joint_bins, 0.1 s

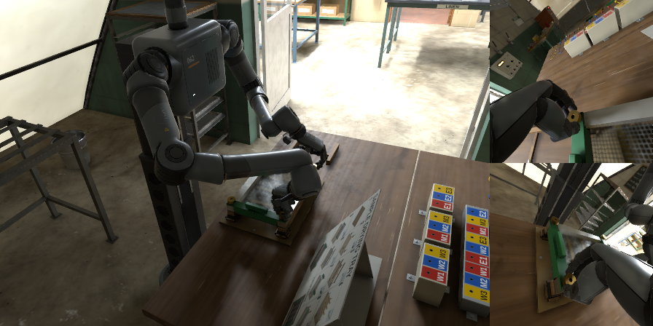R joints 44 46 -60 89 99 -84 -99, 464 -145 101, 1 0 -100, -78 63 0, 18, tips 16 29 123, 25 64 124, 6 63 124, -13 40 61. L joints 3 32 -48 114 -12 -82 77, 465 148 103, -1 1 -100, -93 -38 0, 18, tips 15 -29 123, 25 -65 124, 6 -63 123, -13 -40 61. Torso joints 817. Base. Camera 795 -932 893, -41 71 -57, 88 46 -6

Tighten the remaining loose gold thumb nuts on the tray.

116 138 134 142 123 152 162 9 128 127 129 128 128 128 128 128 128 128 129 127 130 145 127 134 147 154 100 8 128 128 128 128 128 128 128 128 128 128 128 128 128 128 128 128
